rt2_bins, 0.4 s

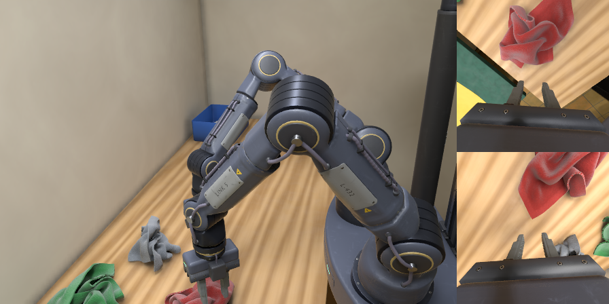R 503 -92 114, 4 4 -100, 82 57 6, 36. L 436 170 149, 0 0 -100, -86 -52 0, 38. Base. Camera 287 847 809, 13 -90 -41, -99 -12 -5

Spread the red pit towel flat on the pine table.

0 117 149 109 129 124 175 171 128 125 121 129 127 114 167 128 128 128
